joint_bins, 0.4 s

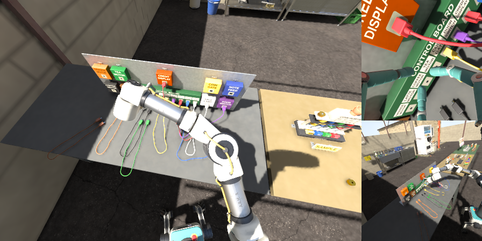R joints 137 -1 -94 53 -117 88 73, 895 52 160, 71 -29 -65, -60 24 -76, 30, tips 0 -21 200, 19 11 199, -18 11 200. Torso joints 87. Base. Camera 399 -13 753, 45 -8 -89, -18 -98 0

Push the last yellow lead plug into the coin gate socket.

108 127 122 129 124 119 137 44 128 128 128 128 128 128 128 128 128 128 128 128 128
